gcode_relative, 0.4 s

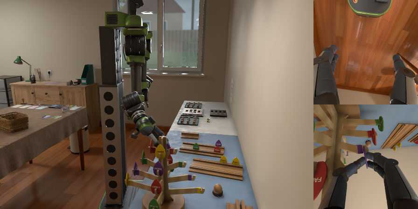R 259 -709 1003, 68 -4 -74, 10 99 5, 0, tips 0 -6 144, 12 7 146, -12 7 146. L 16 422 887, 0 0 -100, -100 0 0, 126, tips 0 75 145, 12 -74 147, -12 -74 147. Base. Camera 273 -1616 1404, -5 97 -24, 100 5 0

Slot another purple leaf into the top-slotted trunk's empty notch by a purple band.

T1 G91 G1 X-0.3 Y0.1 Z-7.5 A0.0 B0.0 C0.0 S0.5
